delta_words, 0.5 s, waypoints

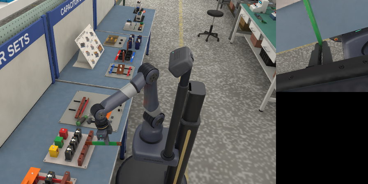R -95 1038 942, 21 98 -2, 14 -1 99, 6. Base. Camera 1945, 5 58 81, 100 -8 0

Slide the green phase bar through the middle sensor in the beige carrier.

R left 51 down 21 away 8 tipleft 1 close 6 B500500500
